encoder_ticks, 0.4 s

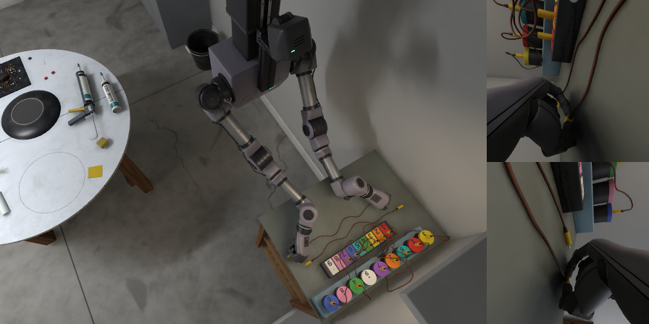R joints 43 -15 35 -72 -60 31, 696 -235 5, -3 -70 -71, 98 -15 10, 1, tips 15 34 109, 22 57 110, 5 43 74, -11 40 66, -27 38 59. L joints 44 -10 36 -66 -54 25, 715 278 5, 2 70 -72, -99 -8 -10, 0, tips 15 -36 109, 22 -57 110, 5 -43 75, -11 -40 66, -27 -38 59. Torso joints 513. Base. Camera 690 -465 1367, -33 20 -92, 53 85 -1
2539,1878,2451,1233,1364,2397,1,15,34,109,22,57,110,5,43,74,-11,40,66,-27,38,59,2545,1930,2460,1293,1438,2335,0,15,-36,109,22,-57,110,5,-43,75,-11,-40,66,-27,-38,59,513,0,0,2048

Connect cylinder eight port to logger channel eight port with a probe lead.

2536,1876,2464,1236,1359,2386,0,17,43,104,21,50,105,5,44,69,-11,40,61,-27,38,56,2543,1929,2470,1298,1432,2325,0,18,-50,100,21,-43,100,5,-43,71,-11,-40,63,-27,-38,56,513,0,0,2048
